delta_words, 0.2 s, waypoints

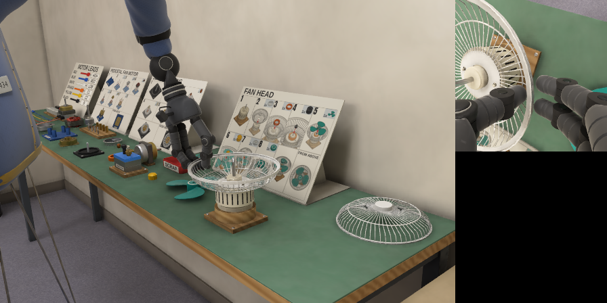R -84 356 1118, 31 92 -24, -72 39 57, 9, tips 0 -17 176, 15 15 177, -15 14 177. Base. Camera 490, -1 28 96, 100 4 0

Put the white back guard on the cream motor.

R right 0 open 15t500493500i500507500m500508500
